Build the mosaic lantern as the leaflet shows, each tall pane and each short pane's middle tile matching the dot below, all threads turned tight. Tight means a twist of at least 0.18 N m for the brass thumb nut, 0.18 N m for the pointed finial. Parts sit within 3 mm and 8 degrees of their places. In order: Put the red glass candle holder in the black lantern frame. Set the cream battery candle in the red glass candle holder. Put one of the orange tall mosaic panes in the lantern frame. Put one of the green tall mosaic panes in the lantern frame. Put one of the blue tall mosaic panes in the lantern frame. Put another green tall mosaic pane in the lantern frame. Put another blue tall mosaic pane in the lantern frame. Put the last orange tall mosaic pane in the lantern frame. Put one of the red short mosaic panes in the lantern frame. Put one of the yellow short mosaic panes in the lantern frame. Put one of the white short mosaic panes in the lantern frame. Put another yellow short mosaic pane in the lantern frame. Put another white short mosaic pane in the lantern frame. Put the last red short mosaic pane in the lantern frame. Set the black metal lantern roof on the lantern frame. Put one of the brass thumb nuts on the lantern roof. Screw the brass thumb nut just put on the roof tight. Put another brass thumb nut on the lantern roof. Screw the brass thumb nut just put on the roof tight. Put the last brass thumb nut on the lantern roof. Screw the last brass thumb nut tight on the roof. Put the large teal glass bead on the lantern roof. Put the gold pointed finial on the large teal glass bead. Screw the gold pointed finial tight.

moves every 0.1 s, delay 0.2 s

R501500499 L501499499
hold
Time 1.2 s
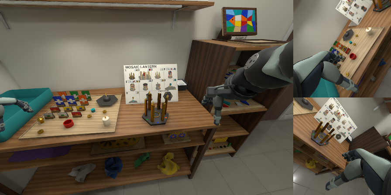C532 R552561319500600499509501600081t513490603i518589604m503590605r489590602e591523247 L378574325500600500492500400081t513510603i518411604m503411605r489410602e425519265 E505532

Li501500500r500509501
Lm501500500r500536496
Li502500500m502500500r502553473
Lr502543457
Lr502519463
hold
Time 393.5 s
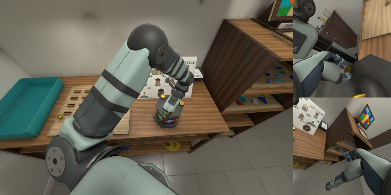C553 R599567269500600500554500584081t513490603i518589604m503590605r489590602e600528186 L525629320500600500548500588023t515480604i520444605m505445605r492464546e492534312 E533553

L498498499500448500500t498502500r500502506
L499498498500449500500r500501505
L500499498500449500500i500499500
L501499499500447500500r500500502
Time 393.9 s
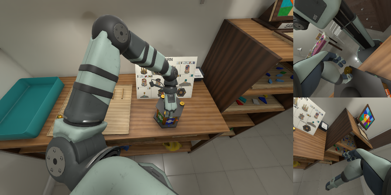C553 R600567269500600500554500584081t513490603i518589604m503590605r489590602e601528185 L526628320501600500470500596034t513484604i520438605m505438605r492466552e468534322 E533553

L501499499500448500500
L500500499500448500500r500500501
L500500500501448500500
L500499500501448500500
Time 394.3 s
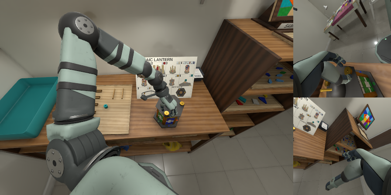C553 R600567269500600500554500584081t513490603i518589604m503590605r489590602e601528186 L526628319500600500410500544034t513485604i520437605m505438605r492466555e452533322 E533553

L501499500501449500500
L501499500501454500500
L501499500501459499500
L501499500500462499500
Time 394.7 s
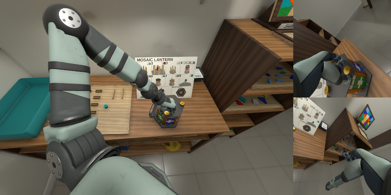C553 R600567269500600500554500584081t513490603i518589604m503590605r489590602e601528186 L526628320499600501405499468034t513485604i520437605m505438605r492466555e459525316 E533553

L501499500500462500500
L500499500500461500500
L500500500500459499500e551499462
L500500500500453499500
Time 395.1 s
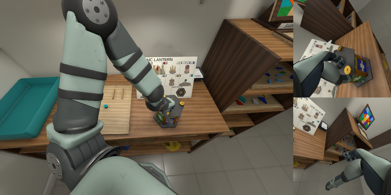C553 R600567269500600500554500584081t513490603i518589604m503590605r489590602e600528186 L526628320499600501439500421034t513485604i520437605m505438605r492466555e484518300 E533553

L499500501500449500500e538511475
L498499501500447500500e527517495
L498500501500447500500
L498502501500447500500e519526514
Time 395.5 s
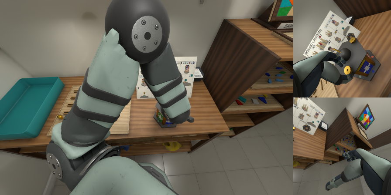C553 R600567269500600500554500584081t513490603i518589604m503590605r489590602e600528186 L526628321499600500506500400034t513485604i520437605m505438605r492466555e499522291 E533553

L498504499500451500500
L497505499500459500500
L498504499500473500500
L498502499500488500500
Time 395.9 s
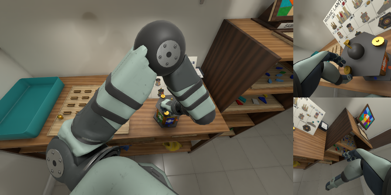C553 R600567269500600500554500584081t513490603i518589604m503590605r489590602e600527186 L526629321499600499574500433034t513485604i520437605m505438605r492466555e506532296 E533553

hold
L498499500500500500500
hold
hold
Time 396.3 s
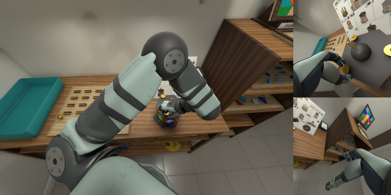C553 R599567269500600500554500584081t513490603i518589604m503590605r489590602e600528186 L526630321499600499585500447034t513485604i520437605m505438605r492466555e507534297 E533553

L499501500t500499500i500501500
L498501500t500496500i500504500m501504500
L498501500501501500500t500492500i500507500m501507500
L498501500501502500500t500490500i500507500m500509500
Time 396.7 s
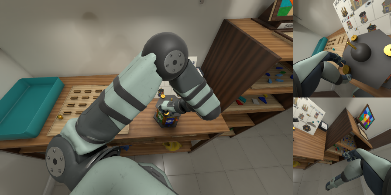C553 R600567269500600500554500584081t513490603i518589604m503590605r489590602e600527186 L526631321499600499585500447032t513483604i520439605m505439605r492466555e507534297 E533553

L498501499500502500500t500496500i500501500m500501500
L498500500500502500500t500492498i499503499m500501499r500500498
L498500500500503500500t501486495i499505498m500504497
L498500500500505500500t501485495i499506498m500505498r500500497
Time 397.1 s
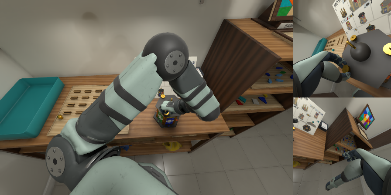C553 R599567269500600500554500584081t513490603i518589604m503590605r489590602e600528186 L526631321499600500583501444021t513478604i520444605m505444605r492466555e507534297 E533553

L498499500500515500500t501485496i499507499m500506499
L498499501500527500500r500500498
L498499501500538500500r500500498e489487498
L499500500500547499500r500500498
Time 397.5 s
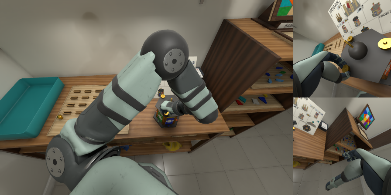C553 R599567269500600500554500584081t513490603i518589604m503590605r489590602e600527186 L526631321499600500568501426019t513477604i519445605m505446604r492466552e506531295 E533553

L499500500500552499500t501484495r500500498
L500500500500552500500
L500500499500552500500r500499498
L499500499500551500500
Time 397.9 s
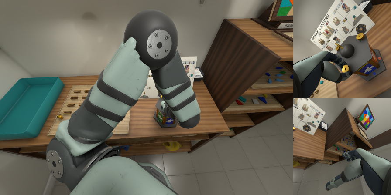C553 R600567269500600500554500584081t513490603i518589604m503590605r489590602e600527186 L526631321499600501500501400018t513477604i519445605m505446605r492466550e498524297 E533553

L499500499500545499500e449502540
L499500499500539499500t501485496i500507498m499506498r500499499
L499500499500537500500
L499500498500537500500
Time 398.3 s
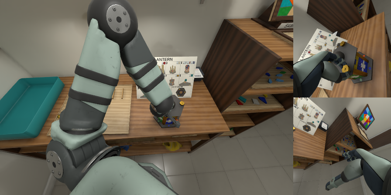C553 R600567269500600500554500584081t513490603i518589604m503590605r489590602e601528186 L526631320500600501435501424018t513476604i519445605m505445605r492465548e477524311 E533553

L499500498500538500500
L498500498500540501500
L498501498500546501500
L499501498500551500500
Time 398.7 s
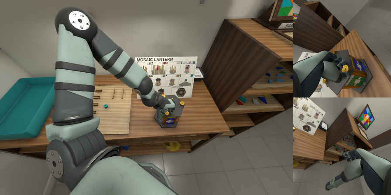C553 R600567269500600500554500584081t513490603i518589604m503590605r489590602e601528185 L526631320500600501404500471018t512476604i520445605m504445605r492464548e453533322 E533553

L499500498500552500500
L498500498500552500500
L498500498500552500500
L498500498499553500500
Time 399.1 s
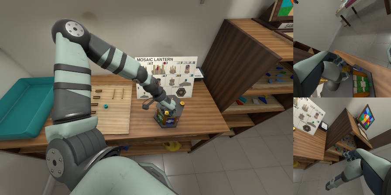C553 R600567269500600500554500584081t513490603i518589604m503590605r489590602e601527185 L526631320501600501411501547018t512476604i520445605m504445605r492464548e451537325 E533553

L498500498500551501500
L498500498500552501500
L498500498500552500500
L498500498500551500500
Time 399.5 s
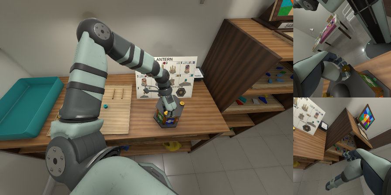C553 R600567269500600500554500584081t513490603i518589604m503590605r489590602e600527185 L526631320501600500472500596018t512476604i520446605m504445605r492464548e470537323 E533553

L498500497500551501500
L498500497500547501500
L498500498500539500500
L498499498500528500500
